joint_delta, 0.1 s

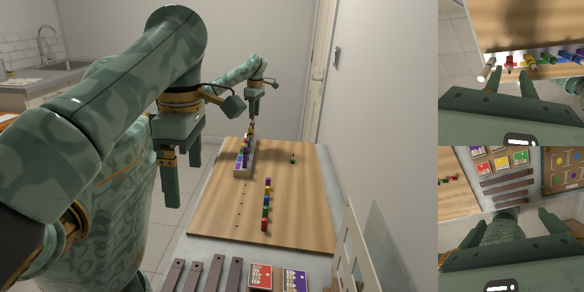R joints 157 40 -88 107 -95 140 -157, 377 -164 341, 0 0 -100, 0 -100 0, 110. L joints 102 85 -54 73 156 -165 -138, 425 640 176, 1 -1 -100, -32 -95 0, 38. Torso joints 163. Base. Camera 512 -542 590, -18 88 -43, 98 20 -1

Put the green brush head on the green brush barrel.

L606489392493506502592500 B500500500
